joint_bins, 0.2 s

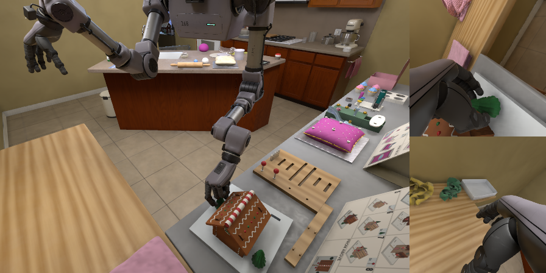R joints 43 -15 94 -54 -115 53, 550 -274 458, 9 2 -100, 23 -97 0, 96, tips 15 -12 123, 26 105 124, 5 106 125, -16 106 122, -40 102 103. L joints -8 1 95 6 -44 -41, 453 288 63, 21 31 -93, -86 52 -2, 32, tips 14 -24 125, 23 -70 125, 5 -71 125, -11 -40 65, -27 -38 59. Torso joints 681. Base. Camera 855 456 630, -71 -40 -57, -48 88 -1

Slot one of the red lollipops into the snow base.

128 128 128 128 128 128 255 128 128 128 128 128 128 128 128 128 128 128 128 128 128 128 128 128 129 128 127 128 83 128 128 128 128 128 128 128 128 128 128 128 129 128 128 128 128 128 128 128
